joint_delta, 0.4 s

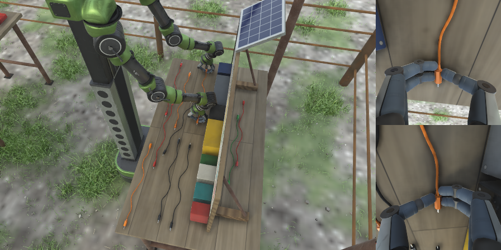R joints -25 18 49 15 -101 23, 425 -29 838, 4 0 -100, 100 1 4, 5, tips 0 -13 127, 12 9 130, -12 11 130. L joints 26 16 52 -15 -102 -24, 412 415 838, 4 0 -100, -100 -2 -4, 6, tips 0 12 127, 12 -10 130, -12 -11 130. Torso joints 838. Base. Camera 538 -1007 2248, -10 55 -83, 98 19 0

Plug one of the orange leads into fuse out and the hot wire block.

R499484544502474509495t500508496i500493496m500491496 L499477561500469492494t500491496i500507497m500508496 B500500500
